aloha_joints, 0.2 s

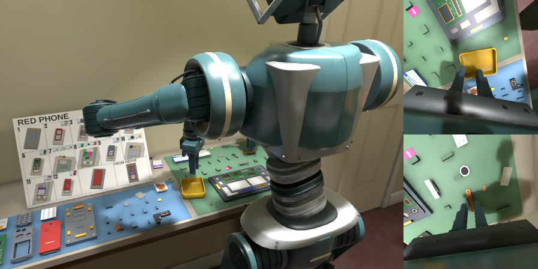R joints 88 27 -125 84 -89 54 -22, 482 -163 40, 0 0 -100, 98 -19 0, 16. L joints 65 44 -93 119 64 -81 -51, 345 144 82, 0 0 -100, -79 62 0, 25. Torso joints 473. Base. Camera -518 461 656, 84 -34 -44, -37 -93 0
[1.129, 0.765, -1.622, 2.077, 1.116, -1.419, -0.884, 0.23, 1.531, 0.475, -2.179, 1.470, -1.545, 0.941, -0.378, 0.15, 0.473, 0.000, 0.000, 0.000]

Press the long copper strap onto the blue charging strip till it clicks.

[1.128, 0.766, -1.622, 2.078, 1.115, -1.419, -0.883, 0.23, 1.496, 0.462, -2.184, 1.437, -1.558, 0.919, -0.384, 0.15, 0.473, 0.000, 0.000, 0.000]
